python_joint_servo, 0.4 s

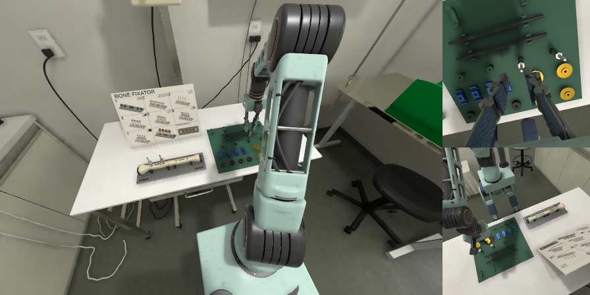R joints 21 33 2 92 -1 55 -19, 527 -183 892, 0 0 -100, -1 -100 0, 29. Torso joints 289. Base. Camera -5 115 1421, 62 -16 -76, -26 -97 0
arm.servo_j([0.374, 0.576, 0.029, 1.613, -0.020, 0.956, -0.328])
arm.gripper.move(0.029)
torso.move(0.289)
base.move(0.000, 0.000, 0.000)

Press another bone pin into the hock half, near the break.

arm.servo_j([0.383, 0.604, 0.022, 1.606, -0.029, 0.929, -0.340])
